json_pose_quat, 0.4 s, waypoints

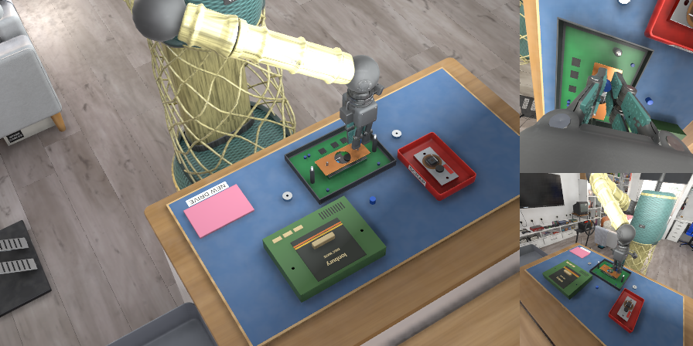R 754 46 100, 0 0 -100, 100 -4 0, 11. Camera 1656 -652 1429, -56 25 -79, 51 85 -9
{"arm": {"position": [0.754, 0.046, 0.100], "rotation": [0.001, -0.721, -0.693, 0.001], "gripper": 0.011}}

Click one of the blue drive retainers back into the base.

{"arm": {"position": [0.753, 0.046, 0.090], "rotation": [0.002, -0.721, -0.693, 0.001], "gripper": 0.007}}
